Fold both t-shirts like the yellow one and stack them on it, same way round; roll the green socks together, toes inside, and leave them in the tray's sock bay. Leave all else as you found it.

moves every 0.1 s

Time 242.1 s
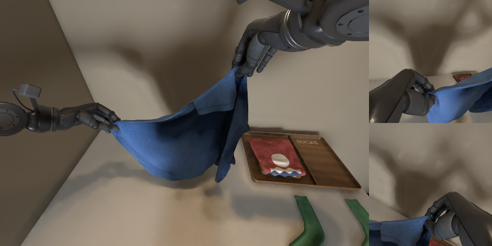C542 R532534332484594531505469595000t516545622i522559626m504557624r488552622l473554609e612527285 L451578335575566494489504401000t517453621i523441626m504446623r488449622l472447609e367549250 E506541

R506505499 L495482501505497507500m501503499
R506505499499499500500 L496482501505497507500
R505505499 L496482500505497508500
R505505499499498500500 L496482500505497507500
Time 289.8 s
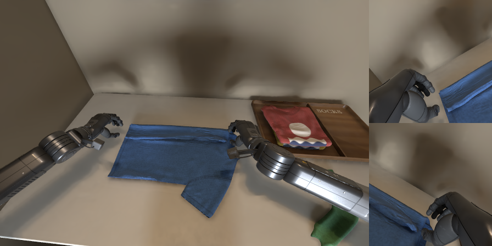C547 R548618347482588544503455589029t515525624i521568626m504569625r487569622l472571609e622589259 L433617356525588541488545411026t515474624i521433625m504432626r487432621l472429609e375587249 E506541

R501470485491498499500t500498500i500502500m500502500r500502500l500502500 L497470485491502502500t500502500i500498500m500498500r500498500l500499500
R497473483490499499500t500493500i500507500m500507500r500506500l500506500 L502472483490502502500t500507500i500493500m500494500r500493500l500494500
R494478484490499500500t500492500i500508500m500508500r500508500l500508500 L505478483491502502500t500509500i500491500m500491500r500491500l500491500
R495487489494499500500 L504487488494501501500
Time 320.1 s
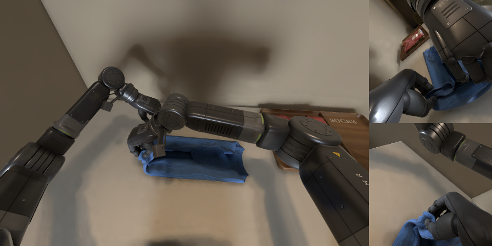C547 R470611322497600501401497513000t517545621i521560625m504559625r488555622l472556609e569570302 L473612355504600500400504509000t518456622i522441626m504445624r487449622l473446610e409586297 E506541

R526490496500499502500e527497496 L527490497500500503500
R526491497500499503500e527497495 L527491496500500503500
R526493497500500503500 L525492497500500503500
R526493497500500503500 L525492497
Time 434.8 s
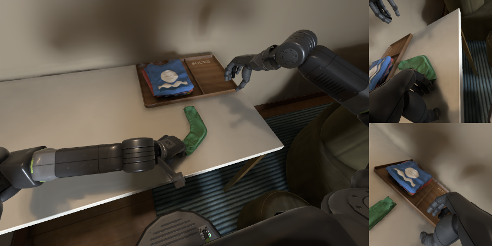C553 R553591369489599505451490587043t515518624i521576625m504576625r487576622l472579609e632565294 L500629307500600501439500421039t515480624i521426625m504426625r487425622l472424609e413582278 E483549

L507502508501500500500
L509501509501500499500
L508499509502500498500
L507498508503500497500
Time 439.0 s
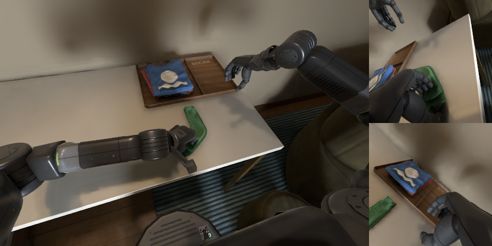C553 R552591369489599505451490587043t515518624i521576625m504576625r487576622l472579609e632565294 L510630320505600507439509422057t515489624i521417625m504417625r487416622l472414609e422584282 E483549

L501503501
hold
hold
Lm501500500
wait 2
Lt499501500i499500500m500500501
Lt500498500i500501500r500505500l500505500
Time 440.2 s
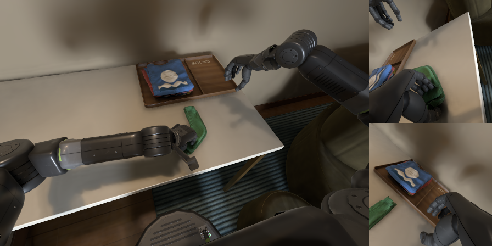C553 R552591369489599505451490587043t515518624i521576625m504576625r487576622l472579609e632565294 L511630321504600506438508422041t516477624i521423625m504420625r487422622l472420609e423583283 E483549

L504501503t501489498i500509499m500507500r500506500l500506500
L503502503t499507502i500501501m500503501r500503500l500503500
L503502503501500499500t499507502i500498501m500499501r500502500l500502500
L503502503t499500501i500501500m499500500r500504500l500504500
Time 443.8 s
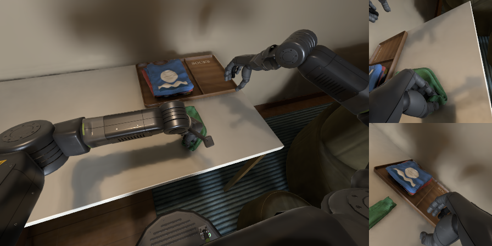C553 R552591369489599505451490587043t515518624i521576625m504576625r487576622l472579609e632565294 L515629326492599489439487422003t515468626i522448626m504450627r487453621l473451610e435576291 E483549

Lt500485496i499505498m501504497
Lt501479494i499506497m501505497
Lt502477493i499507497m501506497
L501501501499500501500
L502500501497500503500
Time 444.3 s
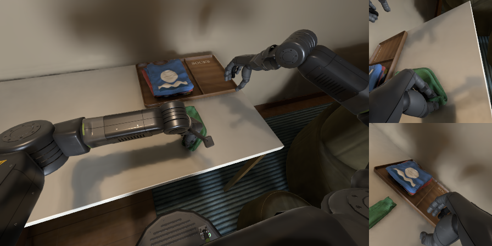C553 R552591369489599505451490587043t515518624i521576625m504576625r487576622l472579609e632565294 L515629326491599489439486422002t515467626i520450625m504450626r487453621l473451610e435576291 E483549

L503499501496500504500
L502499502495500504500
L502498503494500505500
L502498503493500506500e488489499
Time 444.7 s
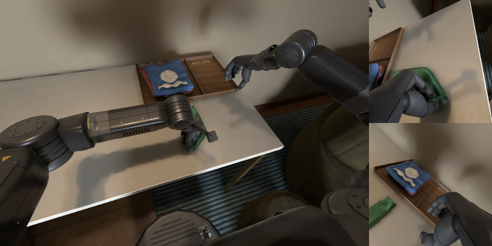C553 R552591369489599505451490587043t515518624i521576625m504576625r487576622l472579609e632565294 L515628326486597482440477423002t515467626i520450625m504450626r487453621l473451610e439573293 E483549

L503499503493500506500
L504499503492500506500
L504500504492500506500t502477493
L505499505492500506500
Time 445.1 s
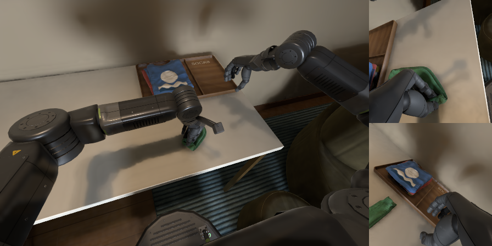C553 R552591369489599505451490587043t515518624i521576625m504576625r487576622l472579609e632565294 L515627326478593472443464426002t515467626i520450625m504450626r487453621l473451610e445570295 E483549

L505500506492500506500i500508497m500507497
L506501507492500506500
L506502507493500506500
L506502507493500506500t502476493m501508497
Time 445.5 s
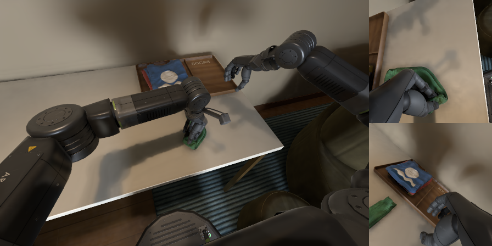C553 R552591369489599505451490587043t515518624i521576625m504576625r487576622l472579609e632565294 L516626328471588462446452431001t515467626i521450625m503450627r487453621l473451610e454569297 E483549

L506503507493500506500i499509497
L506504508494500506500t502476492
L506504508495500505500
L506504508495500504500t501476492
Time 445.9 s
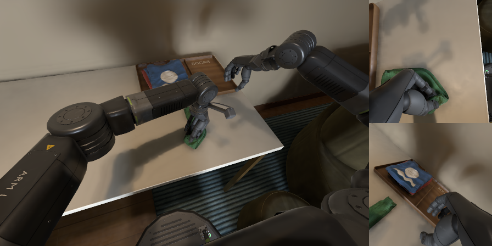C553 R552591369489599505451490587043t515518624i521576625m504576625r487576622l472579609e632565294 L517627330464582455450442435001t516465626i522449626m503450627r487453621l473451610e463568297 E483549

L506503507496500503500
hold
hold
hold
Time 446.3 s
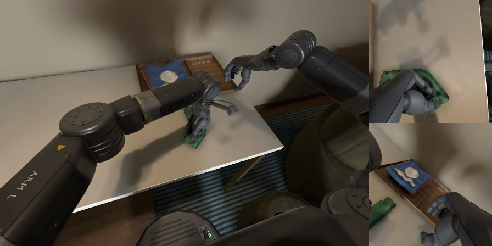C553 R552591369489599505451490587043t515518624i521576625m504576625r487576622l472579609e632565294 L518627331462579452452439437001t516465626i522449626m503450627r487453621l473451610e468567296 E483549

hold
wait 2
L503502502
hold
hold
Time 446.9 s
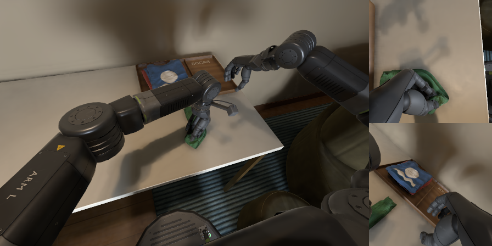C553 R552591369489599505451490587043t515518624i521576625m504576625r487576622l472579609e632565294 L518627331462579452452439437001t516465626i522449626m503450627r487453621l473451610e468567296 E483549

hold
L502502502503500498500t501479493i498509496m501506496r500499500l499499500
L502501502506500495500t500484495i499506498m501503497r500497500l499497500
L502502502509500493500t500496498i500497499m501494499r500492500l501494499
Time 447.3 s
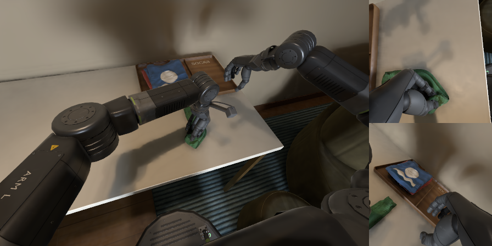C553 R552591369489599505451490587043t515518624i521576625m504576625r487576622l472579609e632565294 L518627331466583457449445434001t515464626i521447626m503449627r487451621l472450609e464568297 E483549

L503502503511500491500t500494498i500500499m501498498r500495500l500495500e445502500
L503503503512500490500t500500498i500495498m501494498r500492500l500492500
L503503503513500490500t499497499i499498499m500498499r500497500l499496500
L503503502513500490500t499503499i499493499m500492499r500493500l499492500
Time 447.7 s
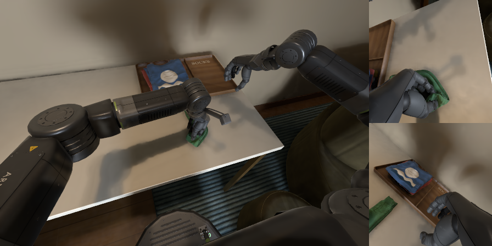C553 R552591369489599505451490587043t515518624i521576625m504576625r487576622l472579609e632565294 L519627332477593472443464426006t515463625i521442625m504443625r487444621l472442609e453569296 E483549

L503503502513500490500t500503499i500495499m500495500r500496500l500495500
L502503502513500490500t500509499i500491499m500492500r500491500l500492500
L502503502512500490500t500505500i500498501m500498501r500496500l501496500
L501503501511500491500t500508500i500495501m500494500r500492500l500493500
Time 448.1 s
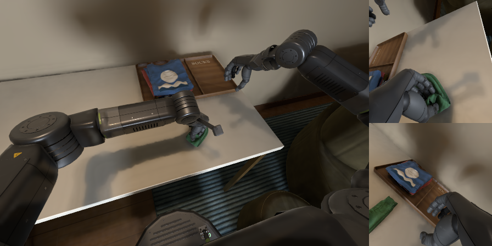C553 R552591369489599505451490587043t515518624i521576625m504576625r487576622l472579609e632565294 L520628333491599489439486422020t515470624i521435625m504436625r487436621l473434609e443573294 E483549

L501502500510500492500t500506501i500496501m500495500r500494500l500494500
L501503500507500495500l500495500
L501505501504500497500
L502505502
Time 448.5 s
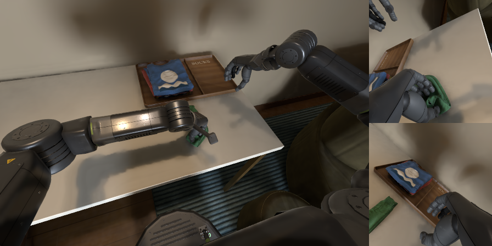C553 R552591369489599505451490587043t515518624i521576625m504576625r487576622l472579609e632565294 L521628333498600498439497421030t515476625i521431626m504431625r487430621l473429609e438576292 E483549

L501505501
L501504501
hold
hold
Lt501499500
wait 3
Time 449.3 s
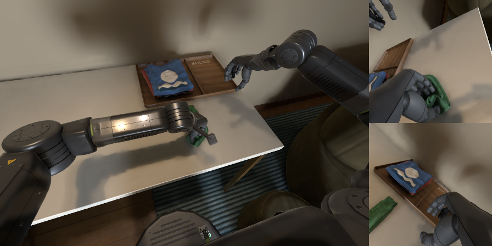C553 R552591369489599505451490587043t515518624i521576625m504576625r487576622l472579609e632565294 L520629333498600498439497421029t515475625i521431626m504431625r487430621l473428609e438577292 E483549

hold
Lt500500499
L502503502
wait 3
Lt500500501
hold
L501503501
L499503500
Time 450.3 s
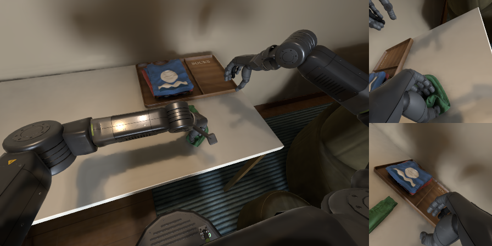C553 R552591369489599505451490587043t515518624i521576625m504576625r487576622l472579609e632565294 L521629333498600498439497421030t515476625i521431626m504431625r487430621l473428609e438577292 E483549

L496503498500502500500t499500500
L492503497500503500500
L490503496500504500500e464494489
L489502495499504501500e463494488
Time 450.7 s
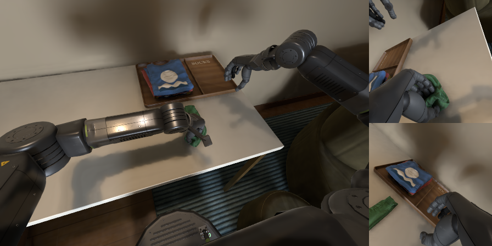C553 R552591369489599505451490587043t515518624i521576625m504576625r487576622l472579609e632565294 L517630332498600498436498423030t515475624i521430626m504431625r487430621l473428609e434577291 E483549

L489502495499504501500i501501499e463495487
L488502495500504500500
L487502495500505500500
L486502494500505500500
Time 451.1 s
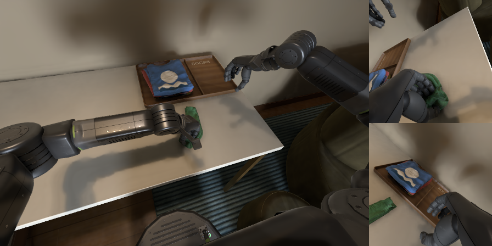C553 R552591369489599505451490587043t515518624i521576625m504576625r487576622l472579609e632565294 L512630330498600498432497427029t515475624i522431625m504431625r487430621l473428609e429576289 E483549

L485502494500505500500i500500501
L485502493499505500500i499500501
L484502494499506501500
L484502493500506501500
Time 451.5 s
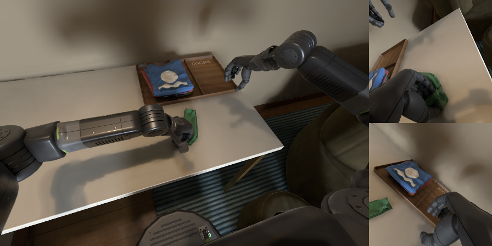C553 R552591369489599505451490587043t515518624i521576625m504576625r487576622l472579609e632565294 L506630327498600498426497432030t515475624i521431626m504430625r487430621l473428609e422574286 E483549

L484502493500506500500
L484503493499506500500
L483502494499505501500
L484502493500505501500m499501501
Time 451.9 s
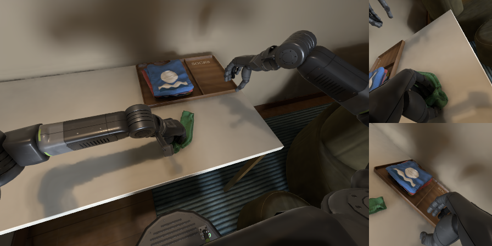C553 R552591369489599505451490587043t515518624i521576625m504576625r487576622l472579609e632565294 L499630324497600498421497438030t514475624i521431626m504430625r487430621l473428609e415573283 E483549

L485502493500505500500t501500500e463491476
L485502493500506500500
L485502494499505500500
L487503494499505501500
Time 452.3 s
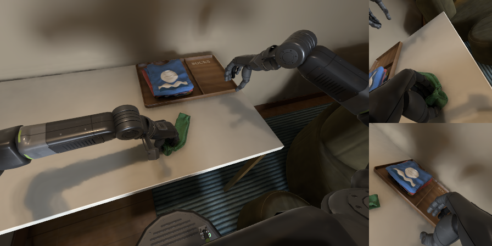C553 R553591369489599505451490587043t515518624i521576625m504576625r487576622l472579609e632565294 L492630321497600499417497444029t515475625i521431626m503431626r487430621l473428609e409570279 E483549

L488502494500505501500
L488502494500505500500m501500499
L488502495500504500500i500500499
L490502495499503500500m501499499
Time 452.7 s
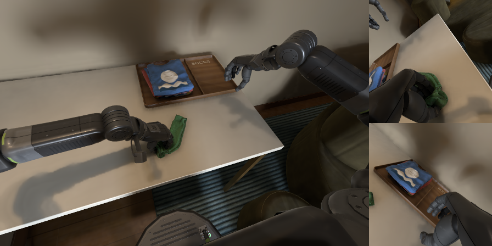C553 R553591369489599505451490587043t515518624i521576625m504576625r487576622l472579609e632565294 L487630319497600499414497450029t515475625i521431625m504431625r487430621l473428609e404569276 E483549

L492502495499503501500
L494502497500503501500
hold
Li501500501
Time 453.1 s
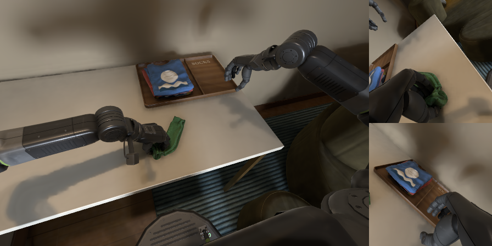C553 R553591369489599505451490587043t515518624i521576625m504576625r487576622l472579609e632565294 L484630318497600499412497453030t515475624i521431625m504430625r487430621l473428609e402568274 E483549

hold
Lm500500501
Lt500503500i500497500m500498501r500498500l500497500
L502502500500500499500
L502502501500500498500i500496500m499497500
L503502501501500498500t500503500i500495500m499495500r500497500l500497500
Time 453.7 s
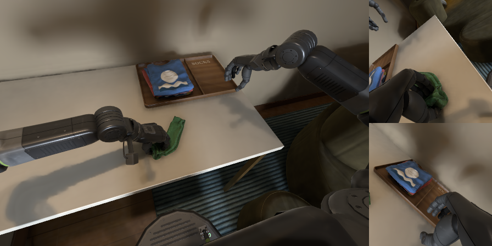C553 R553591369489599505451490587043t515518624i521576625m504576625r487576622l472579609e632565294 L484630318498600499412498453034t515478625i521429625m504429625r487428621l473426609e402569274 E483549

L503502501501500498500t500502500l500498500
L504502501t500503500i499494500m500494500r500496500l500497500
hold
L504502500t500504500i499495500m500495500r500497500l500497500
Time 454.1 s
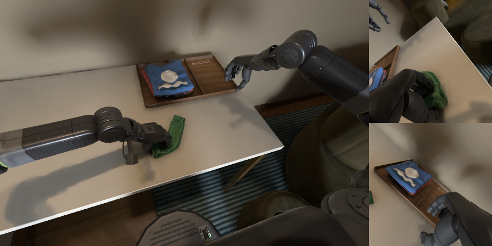C553 R553591369489599505451490587043t515518624i521576625m504576625r487576622l472579609e632565294 L485630319500600500412500453043t515481624i521422625m504423625r487424621l473423609e402569273 E483549

L504501500i500496500m500496500r500497500l500497500
L503500500502500497500
L501499500504500493500t500502500i500498500m500498500l500498500
L500500499505500491500i500501500m500501500
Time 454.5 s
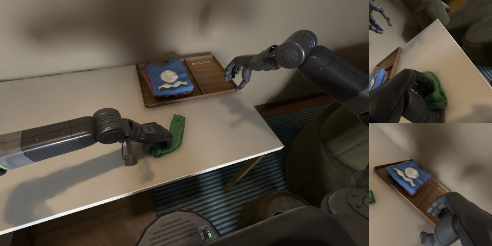C553 R553591369489599505451490587043t515518624i521576625m504576625r487576622l472579609e632565294 L485629319504600503412505453050t515484625i521419625m504419625r487421621l473420609e401571272 E483549

L501499499505500491500t500503500i501500500m501500500r500497500l500497500
L503500499503501494500t500503500
L504500500501501497500t500504500i500499500m500498500r500497500l500497500
L505501500t500503500i500498500m500497500r500497500l500497500
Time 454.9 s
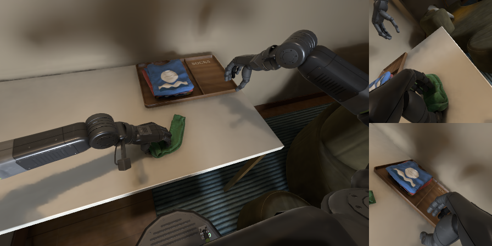C553 R553591369489599505451490587043t515518624i521576625m504576625r487576622l472579609e633565294 L485629319513599508413515454052t515487625i521419625m504419625r487419621l472417609e398573268 E483549

L505501500
L504502500498500504500t500502500
L504504500496500508500i500499500r500499500l500499500
L505505500495500510500
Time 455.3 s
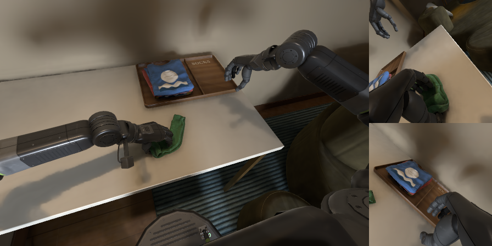C553 R553591369489599505451490587043t515518624i521576625m504576625r487576622l472579609e633565294 L486629319509599505412511453058t515490625i521417625m504416625r487416621l472414609e400572271 E483549

L505505501495500510500
L503503501496500507500
hold
hold
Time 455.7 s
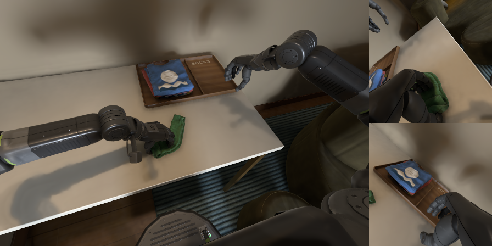C553 R553591369489599505451490587043t515518624i521576625m504576625r487576622l472579609e632565294 L486630319500600500412500453058t515490625i521417625m504416625r487416621l472413609e404570275 E483549

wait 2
Lm499500500
L502502499
L502502499500500500500
L502502499
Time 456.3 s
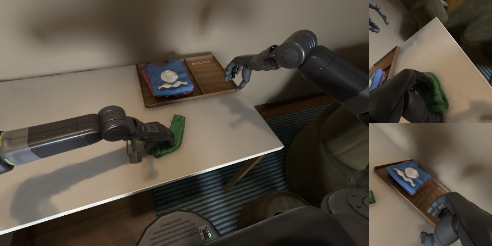C553 R553591369489599505451490587043t515518624i521576625m504576625r487576622l472579609e632565294 L486630319500600500412500453058t515490625i521417625m504416625r487416621l472413609e404570275 E483549

hold
hold
L503501500499500501500t500498500i500501500r500504500l500505500
L504500501498500503500t501493500i500504500m501502500r500506500l500507500
L505499501497500507500t501500500i500501500m501500500r500503500l500503500e491488495
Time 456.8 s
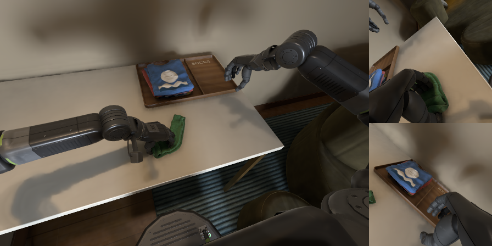C553 R553591369489599505451490587043t515518624i521576625m504576625r487576622l472579609e632565294 L487629319498600499412498453055t515488625i521418625m504417625r487419621l472418609e405570276 E483549

L506498502495500510500t500496500i500503500m500502500r500504500l500503500
L507498503493500512500t500499500m500502500r500501500l500500499
L507498503493500513500i500501500m500501500r500502500l500502500
L506499503494500511500t500494499i500504500m500502500r500503500l500502500
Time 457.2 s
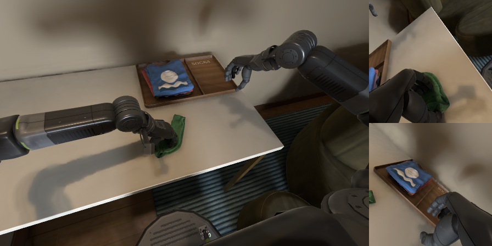C553 R553591369489599505451490587043t515518624i521576625m504576625r487576622l472579609e632565294 L488628320483598491413481453050t515485625i521420625m504419625r487422621l472420609e412564283 E483549

L504499502495500509500t500497500i500504500m500504500r500502500
L504500502496500508500m500505500l500501500
L504500502497500507500t500497500m500501500r500503500l500503500
L505501502497500507500t500491499i500504500m500501500r500504500l500504500
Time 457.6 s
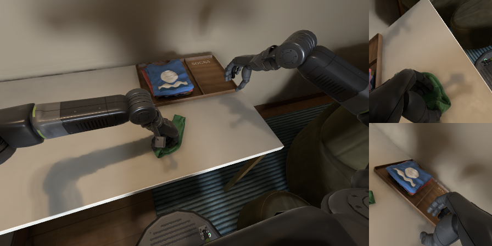C553 R553591369489599505451490587043t515518624i521576625m504576625r487576622l472579609e632565294 L489627320472595486416469455043t515482624i521424625m504423625r487425621l472423609e419561288 E483549

L504501502496500506500t500497500m500504500r500502500l500503500
L505501503497500506500t500498500i500502500m500502500r500503500l500503500
L504501503497500505500i500501500m500501500r500501500l500501500
L504502502498500504500t500501500r500502500l500502500
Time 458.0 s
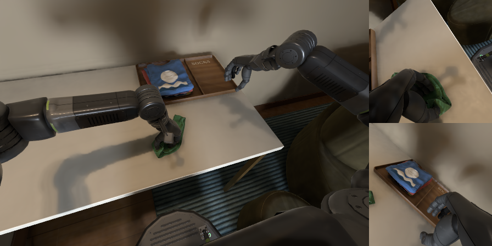C553 R552591369489599505451490587043t515518624i521576625m504576625r487576622l472579609e632565294 L490627321465592481419460456036t515477624i521427625m504426625r487429621l472427609e424560291 E483549

L503502502t500496500i500502500m500501500r500503500l500503500
L503502501499500502500t500499500m500502500r500502500l500502500
L503502502500500501500t500496500i500504500m500504500r500503500l500503500
L502503501503500496500i500504500m500504500
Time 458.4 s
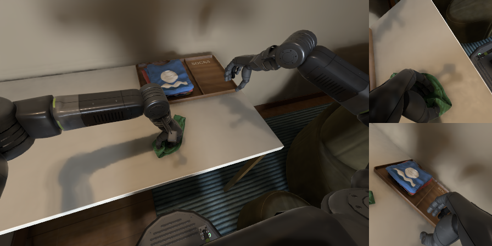C553 R552591369489599505451490587043t515518624i521576625m504576625r487576622l472579609e632565294 L491627321463591480420458457031t515475624i521430625m504428625r487431621l472429609e426560292 E483549

L501504501505500490500t500497500i500504500m500504500r500503500l500503500
L499504500506500488500m500504500
L500503500506500489500t500498500m500500501r500504500l500504500e458506475
L500503500505500491500t500493498i500503499m500501500
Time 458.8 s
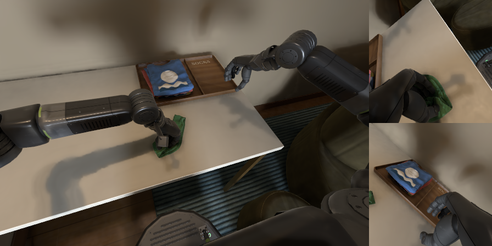C553 R552591369489599505451490587043t515518624i521576625m504576625r487576622l472579609e632565294 L491628321476596488415473454024t516473624i521434625m504432625r487435621l472432609e419563288 E483549

L500503500505500492500t499500500i500499500r500501500l500501500
L501502500503500494500t500496499i500502500m500502500r500502500l500502500
L501502500t500502501i500500501r500498500l500498500
Lt500498500i500501500r500502500l500502500
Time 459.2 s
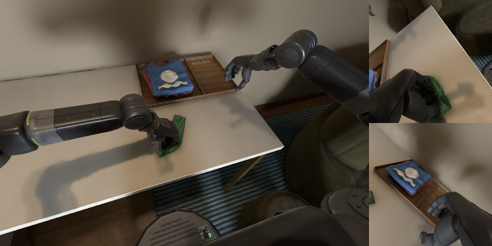C553 R553591369489599505451490587043t515518624i521576625m504576625r487576622l472579609e632565294 L491629321484598492413482453020t515470624i521435625m504434625r487437621l472435609e415565285 E483549

Lt500492498i500503499m500502499r500502500l500502500
Lt500501500i500499500m500501500r500498500l500498500
Lt500504501
Lt500507502i500498501
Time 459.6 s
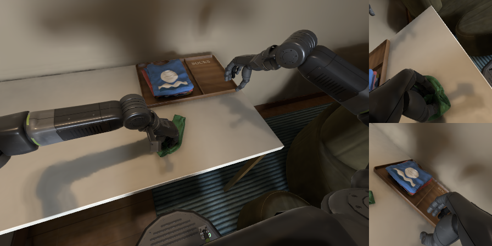C553 R553591369489599505451490587043t515518624i521576625m504576625r487576622l472579609e632565294 L491629321484598492413482453019t515469624i521435625m504435625r487435621l472433609e414565285 E483549

Lt500505501
hold
L501501501
hold
Lt499500500
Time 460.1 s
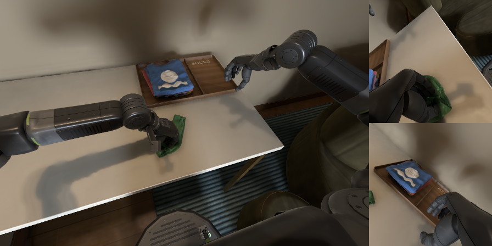C553 R553591369489599505451490587043t515518624i521576625m504576625r487576622l472579609e632565294 L491629322484598492413482453023t515473625i521435626m504435625r487434621l472432609e414565285 E483549

Lt500498500
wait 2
L501502500
L500501500501500498500t500499500
L499500500504500493500
L499500499506500490500
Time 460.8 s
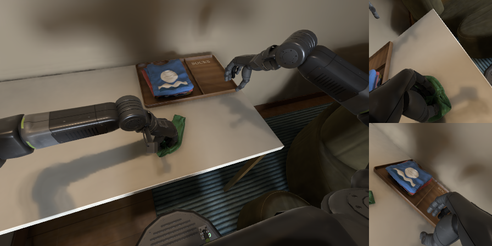C553 R552591369489599505451490587043t515518624i521576625m504576625r487576622l472579609e632565294 L491628322490599495413489453022t515472625i521435626m504435625r487434621l472432609e412566283 E483549

L499500499506501489500
L499499499506501488500t500499499
L499499499506500488500
L499500499506500488500
